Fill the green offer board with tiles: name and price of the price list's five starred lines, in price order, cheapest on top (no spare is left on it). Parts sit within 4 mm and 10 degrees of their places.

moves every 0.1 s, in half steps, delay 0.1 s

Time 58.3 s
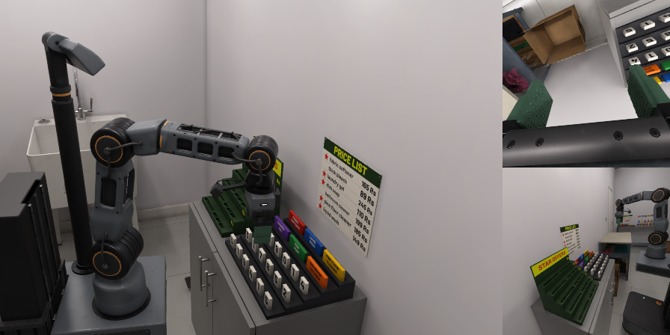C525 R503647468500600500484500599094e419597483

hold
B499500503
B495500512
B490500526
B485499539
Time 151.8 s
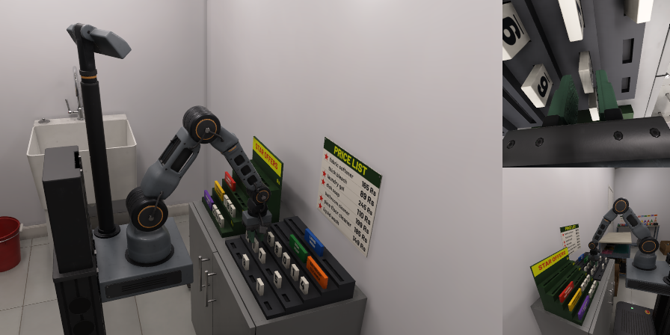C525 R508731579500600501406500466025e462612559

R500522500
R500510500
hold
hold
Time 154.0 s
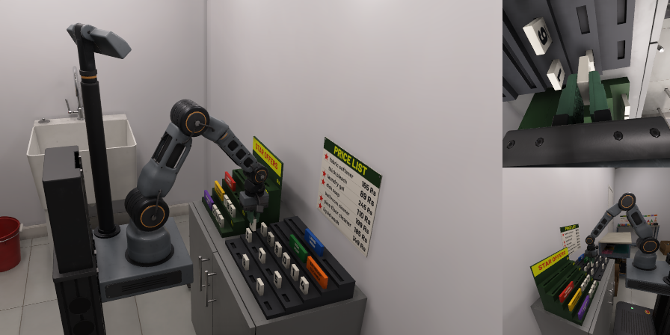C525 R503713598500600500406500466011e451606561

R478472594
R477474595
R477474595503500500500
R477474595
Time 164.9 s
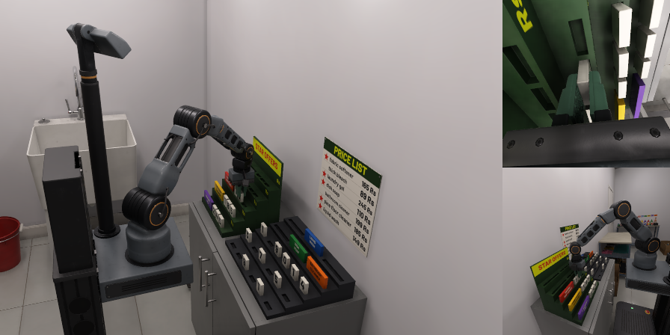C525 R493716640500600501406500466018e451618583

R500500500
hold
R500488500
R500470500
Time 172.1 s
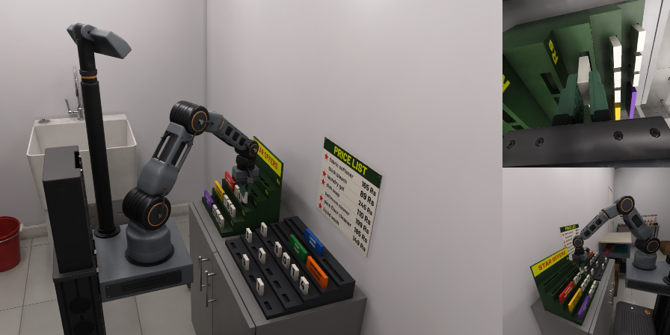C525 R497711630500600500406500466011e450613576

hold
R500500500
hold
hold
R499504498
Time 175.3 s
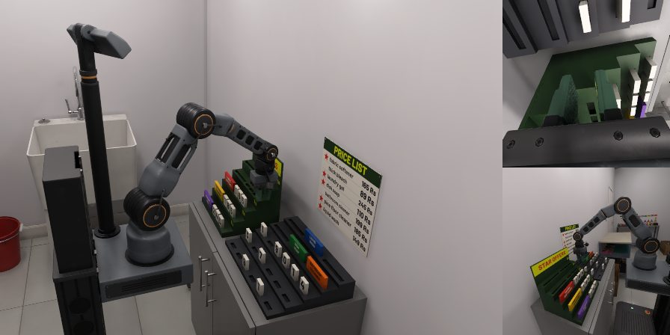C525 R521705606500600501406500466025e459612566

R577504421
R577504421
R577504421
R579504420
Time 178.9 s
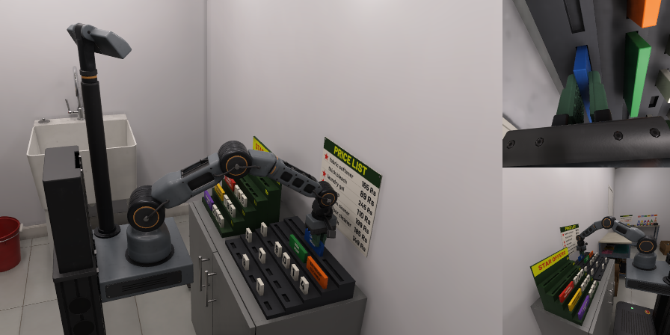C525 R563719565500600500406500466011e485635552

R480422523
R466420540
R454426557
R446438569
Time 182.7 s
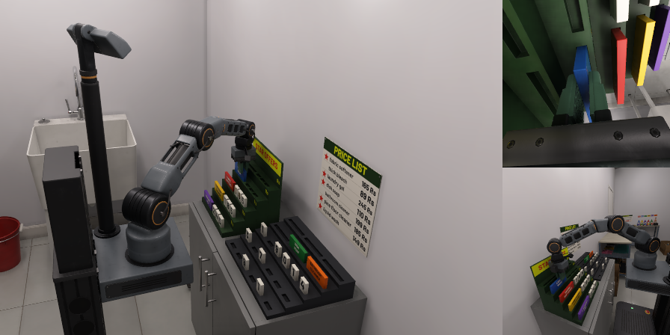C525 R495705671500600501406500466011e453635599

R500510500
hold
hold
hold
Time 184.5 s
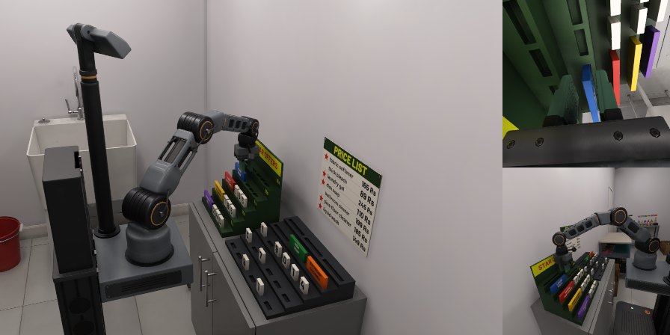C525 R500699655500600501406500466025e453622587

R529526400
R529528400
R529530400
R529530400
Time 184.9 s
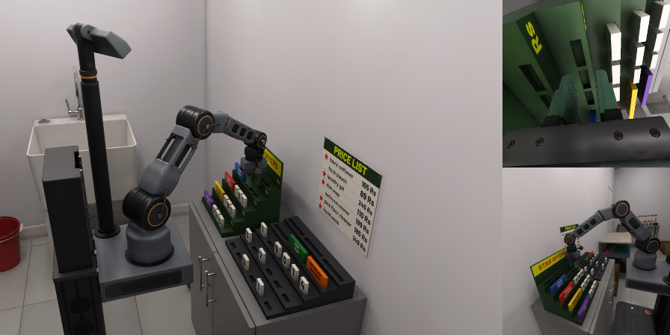C525 R507705633500600501406500466025e455615576

R529530400
R529532403
R527540410
R525554419
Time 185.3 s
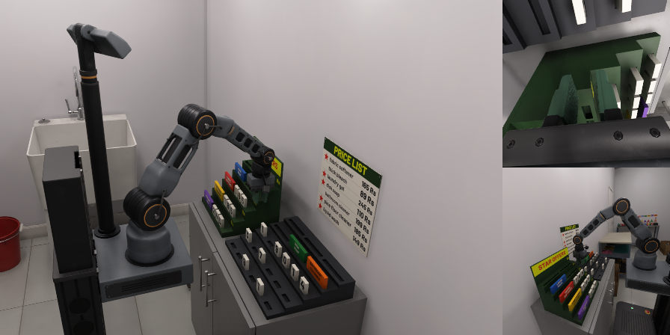C525 R513712611500600501406500466025e458613568

R518558442
R509550471
R502534490
hold
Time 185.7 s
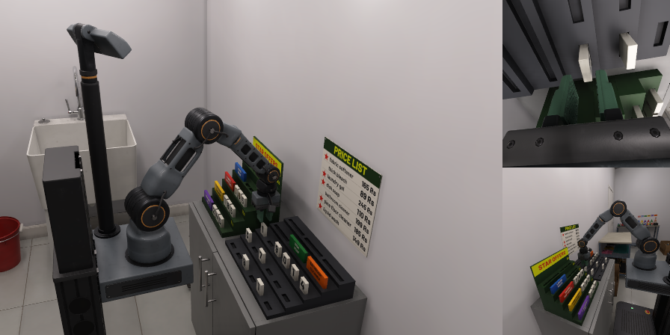C525 R516723601500600501406500466025e463616567

hold
hold
R501500502
R501502502
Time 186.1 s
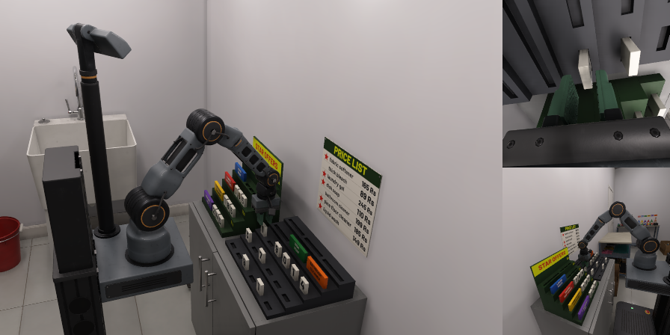C525 R517724601500600501406500466025e463616567

R500514500
R498526501
R500530500
R500526500
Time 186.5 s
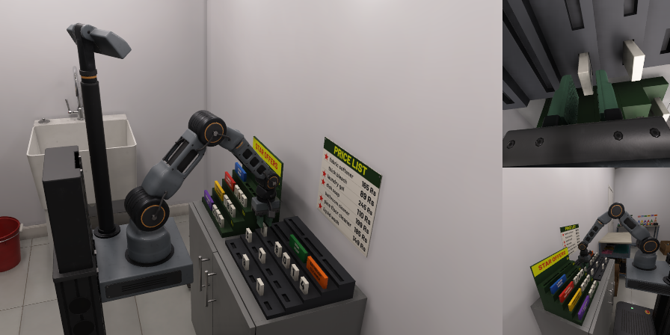C525 R516729601500600501406500466025e465618569

R500516500
hold
hold
R500498500500500500475
hold
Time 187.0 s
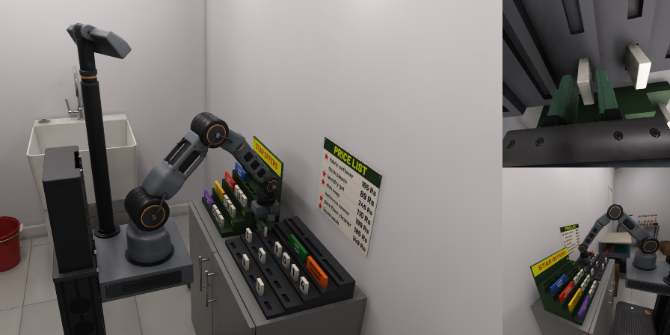C525 R516731601500600501406500466025e466619569

hold
hold
hold
hold
hold
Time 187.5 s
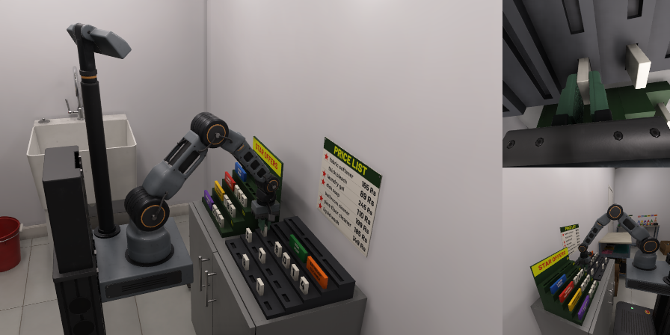C525 R516731601500600501406500466011e466619569

hold
R500482500
R500458500
R497434503
R495418510
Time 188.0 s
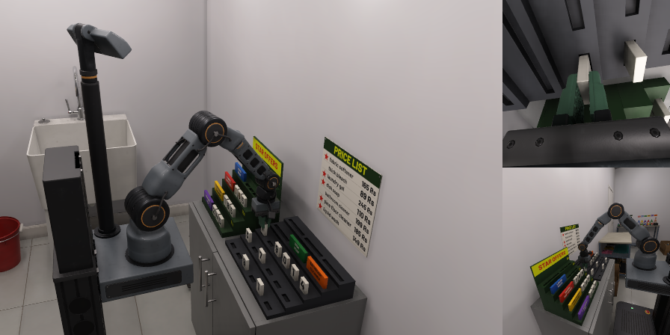C525 R516722601500600501406500466011e462615567

R494408524
R489410539
R482424561
R477444579
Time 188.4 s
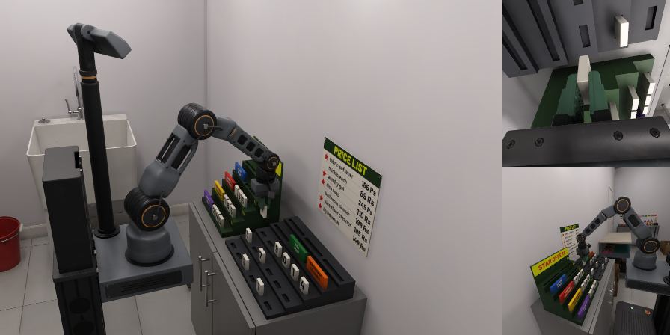C525 R514705607500600501406500466011e454610566

R476458591
R474468595
R474472598
R474474598
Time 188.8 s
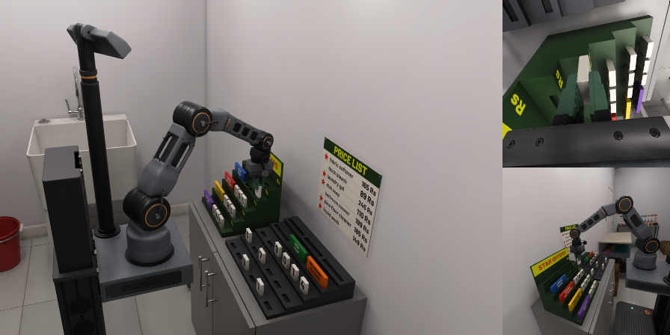C525 R509696628500600500406500466011e452613574

R474476598
R474484595
R478512581
R483540563
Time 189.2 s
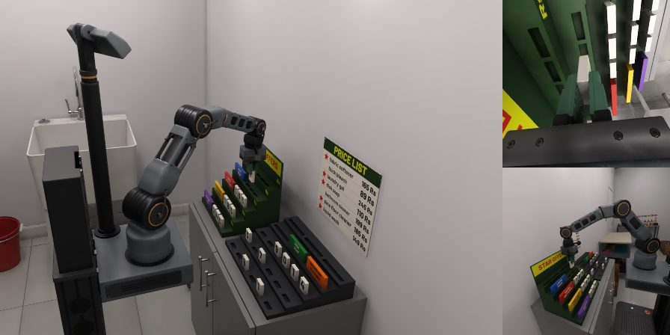C525 R502692648500600500406500466011e453620585

R491548535
R498540513
R500522500
hold
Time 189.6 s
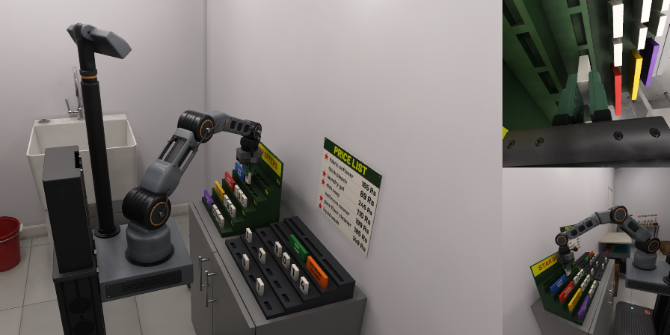C525 R501701655500600501406500466011e454624589

hold
hold
hold
hold
R500504500
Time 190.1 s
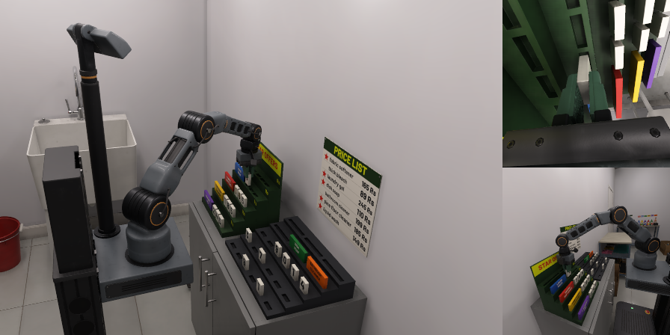C525 R501702655500600501406500466011e454624589

R500508500
R500510500
R500510500
R502512499
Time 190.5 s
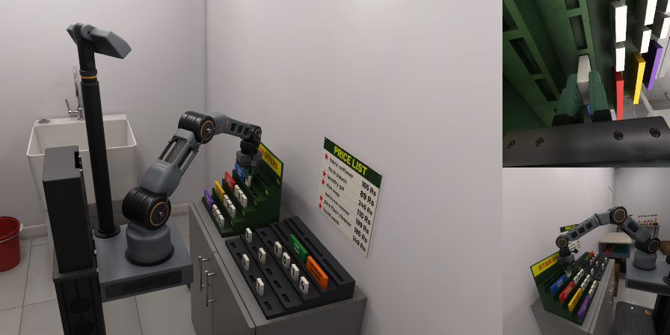C525 R501703655500600501406500466011e454625589

R502512499
R500510500
R500510500
R500508500
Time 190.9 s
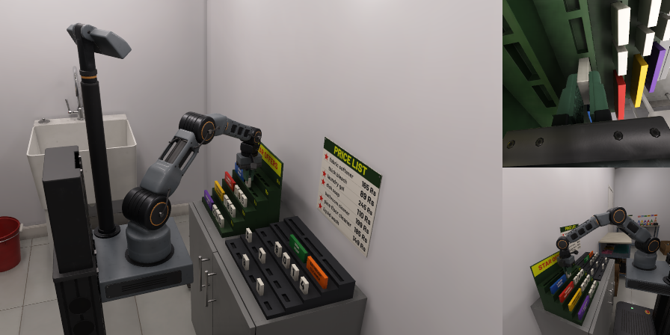C525 R501706655500600501406500466011e454625590

hold
hold
R500500500500500500514
hold
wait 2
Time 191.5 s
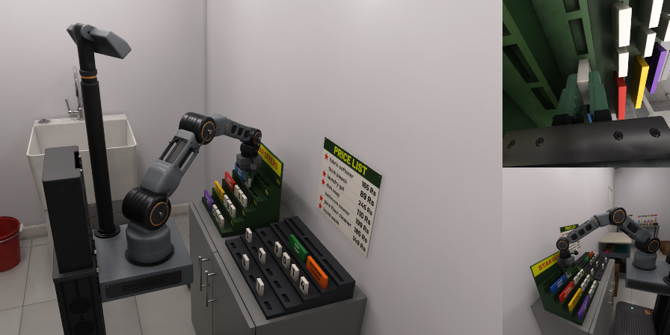C525 R501706655500600501406500466016e454626590

hold
hold
R500490500
R499472498
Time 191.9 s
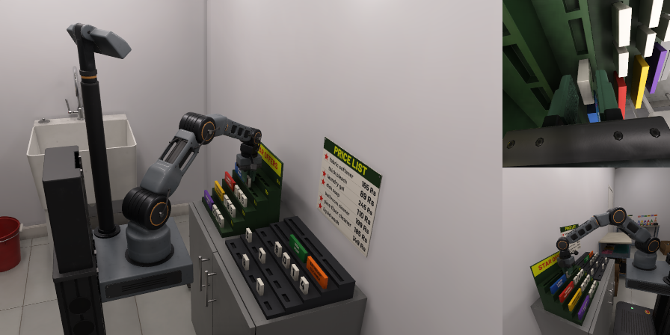C525 R501706655500600501406500466025e454625590

R504460483
R512458460
R523468435
R528484414
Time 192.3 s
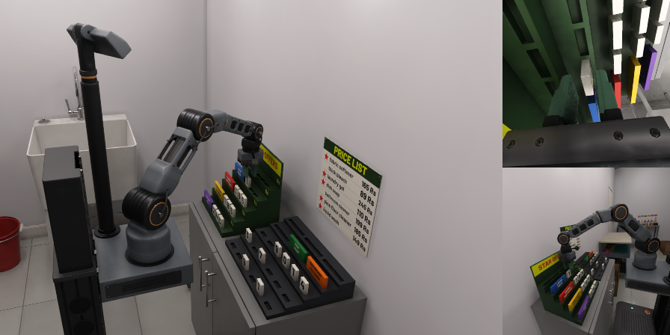C525 R503697647500600501406500466025e453619584

R530498404
R532506400
R530510401
R530512401
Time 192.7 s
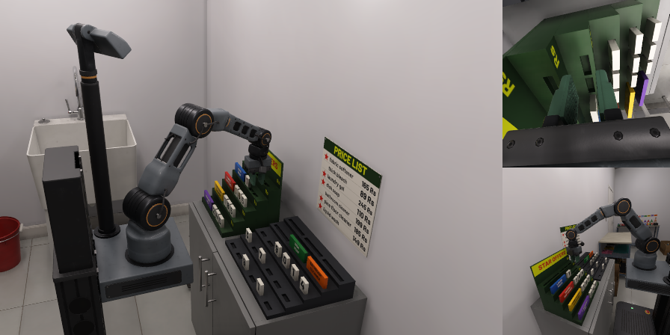C525 R510698626500600501406500466025e454612573

R532514403
R532514403
R530514401
R532514403
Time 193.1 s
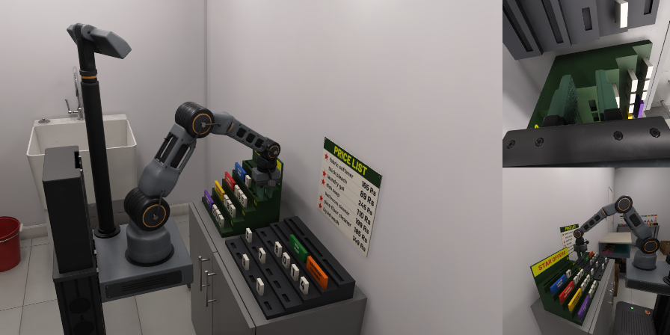C525 R518702601500600501406500466025e455609564

R533516401
R532516403
R530514401
R532514403
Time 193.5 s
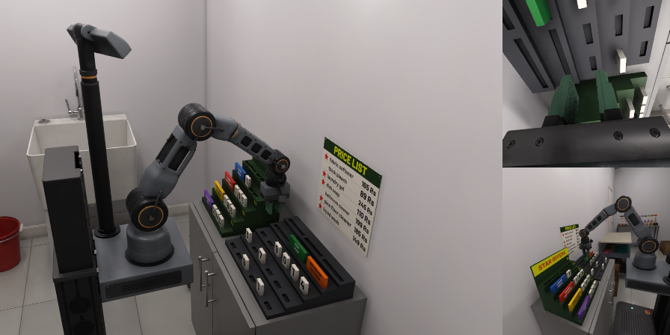C525 R525705582500600501406500466025e458609556

R530514404
R532514403
R532514403
R532516403
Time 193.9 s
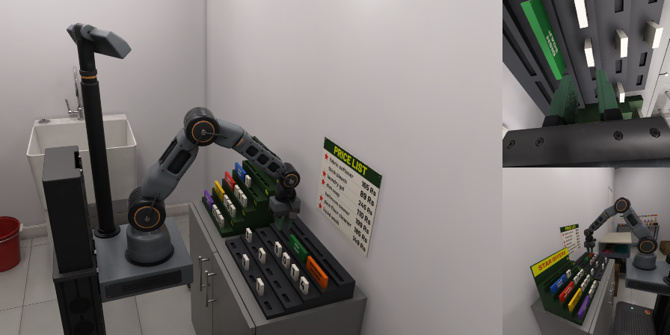C525 R533708558500600501406500466025e463610548

R532516403
R532518403
R532520403
R530524404
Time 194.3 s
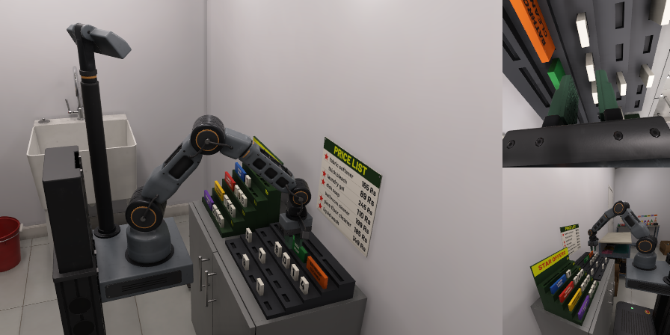C525 R540713537500600501406500466025e469614540

R530532410
R526540418
R521544439
R512542468
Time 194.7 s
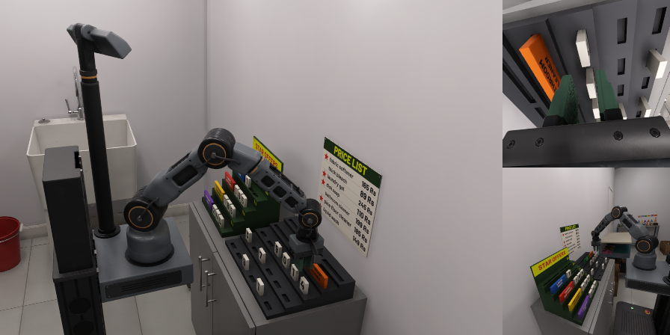C525 R545720522500600501406500466025e476622532

R503530492
R500512500
R500502500
R500500500
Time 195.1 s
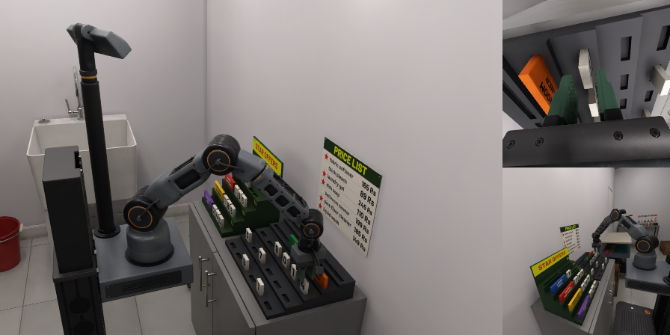C525 R546724521500600500406500466025e478624531

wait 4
R498500501
hold
hold
hold
R500512500
R500526500
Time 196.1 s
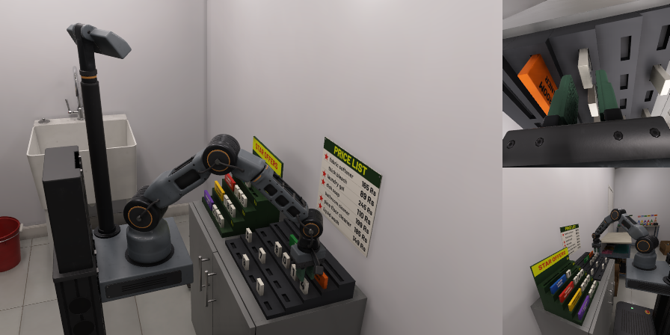C525 R545726521500600500406500466025e478624531

R500530500
R502526499
R500516500
hold
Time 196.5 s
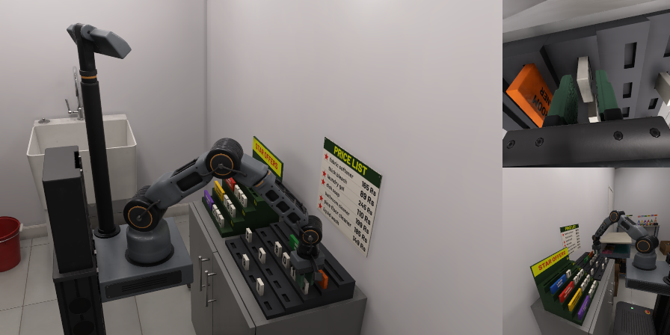C525 R545731521500600500406500466025e480627531

hold
R500500500500500500475
hold
hold
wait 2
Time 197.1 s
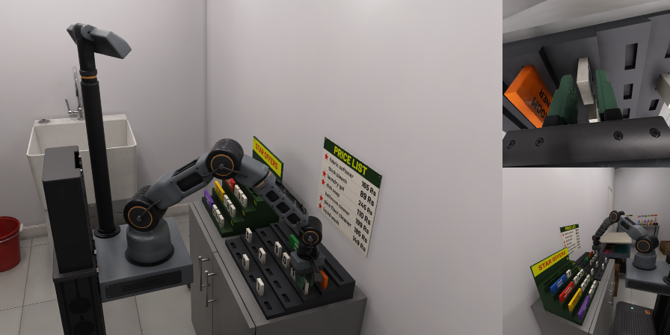C525 R545731521500600500406500466012e480627531

hold
hold
hold
R500480500
R500458503
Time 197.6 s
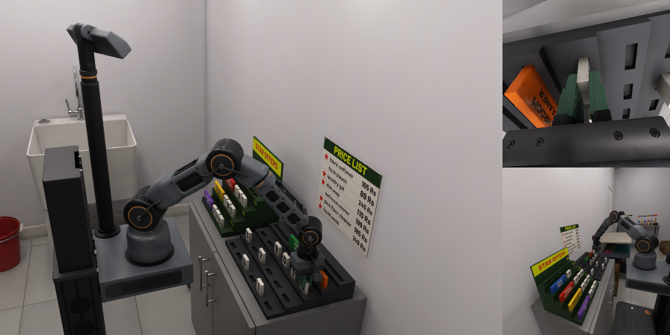C525 R545730521500600500406500466011e480626531

R495434515
R488424532
R479426555
R474438576
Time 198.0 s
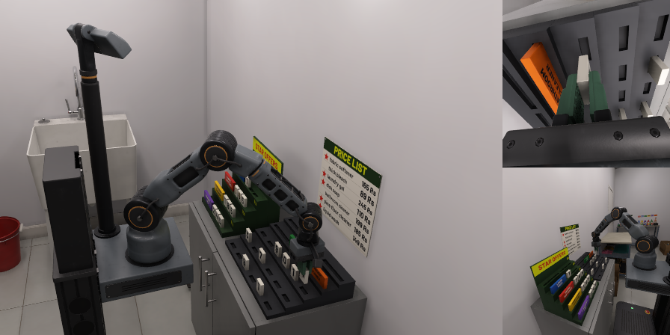C525 R544716526500600500406500466011e472617535

R473454590
R470466596
R468476597
R468482600
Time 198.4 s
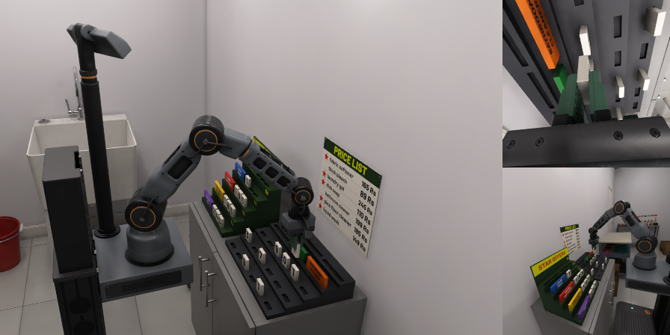C525 R537706546500600500406500466011e464611544

R469486602
R469486602
R467486601
R467486601
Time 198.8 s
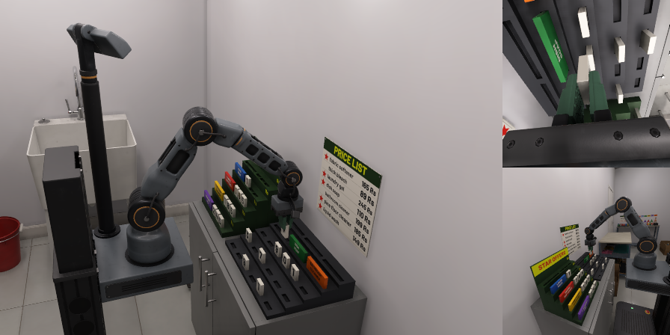C525 R530703568500600500406500466011e458608551

R468486600
R469486602
R469486602
R468486600
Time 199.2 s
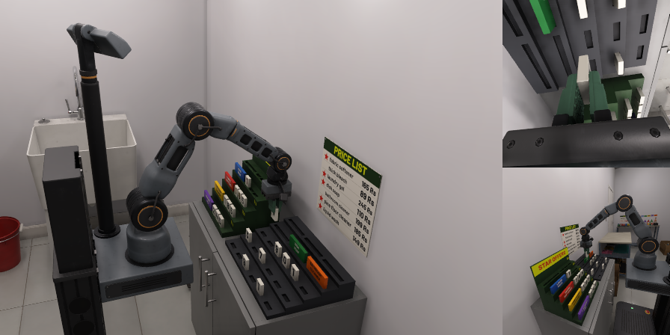C525 R522699590500600500406500466011e455608559

R470486599
R470486599
R468486600
R468488603502500499500
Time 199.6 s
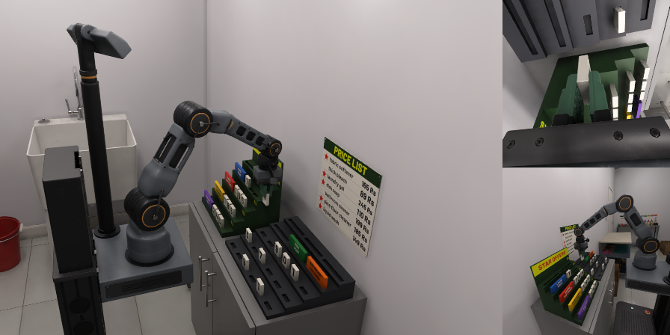C525 R514696615500600500406500466011e453610567

R469492602
R470496599
R470506596
R473520588
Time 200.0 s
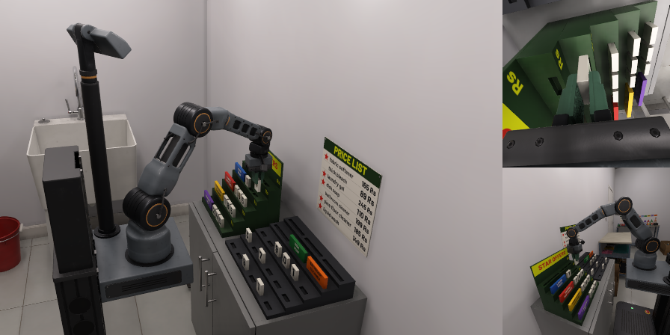C525 R508695634500600501406501466011e453615578

R482530558
R493532528
R498520507
R500508500
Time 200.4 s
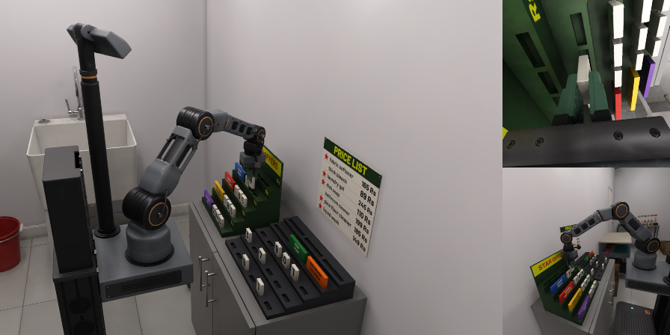C525 R504701645500600501406500466011e454619583

hold
hold
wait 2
R500502500
R500504500
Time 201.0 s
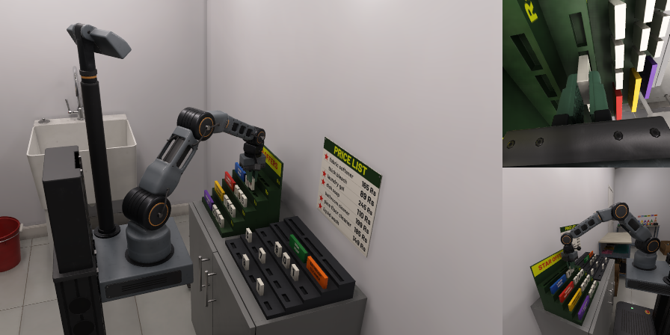C525 R504702645500600501406501466011e454619583

R499508498
R499510498
R500512500
R501512502
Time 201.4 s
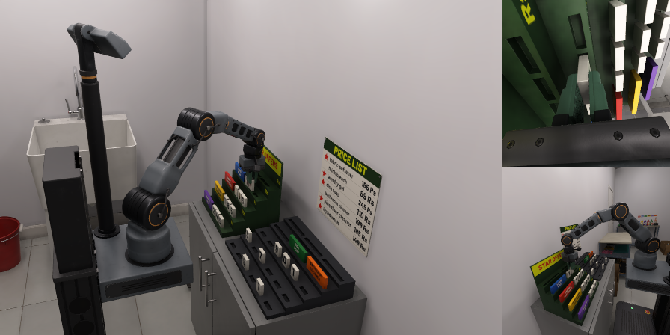C525 R504703645500600501406501466011e454620584

R500514500
R500516500
R500508500
hold
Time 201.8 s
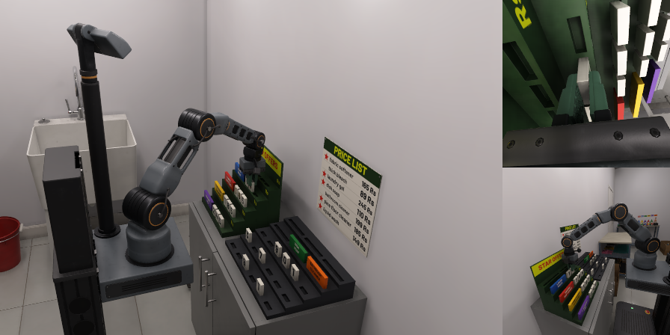C525 R504706645500600501406501466011e455621584

hold
R501500502500500500514
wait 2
R500500500
hold
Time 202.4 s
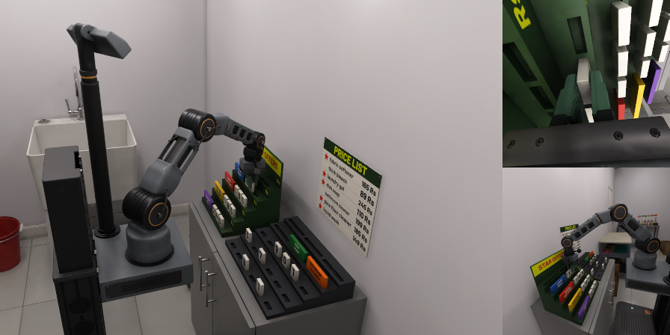C525 R504706645500600501406500466023e455621584

hold
R500496500
R500482500
R502466496
